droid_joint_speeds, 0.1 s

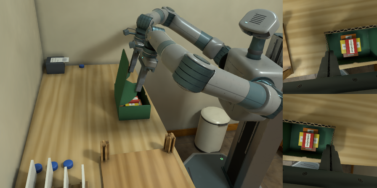R joints 117 37 -97 105 -79 87 -119, 612 -166 172, 22 2 -97, 12 -99 0, 2. L joints 115 21 -94 103 101 -90 90, 584 42 173, 22 3 -97, 14 -99 0, 2. Torso joints 523. Base. Camera 662 1002 711, -8 -86 -51, -100 6 7

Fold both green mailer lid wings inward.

[-0.12, 0.32, -0.17, 1.07, -1.21, -0.39, 0.94, 1.00, 0.02, -0.13, -0.30, 0.87, -0.96, 0.07, 1.01, 1.00, -0.001, 0.000, 0.000, 0.00]
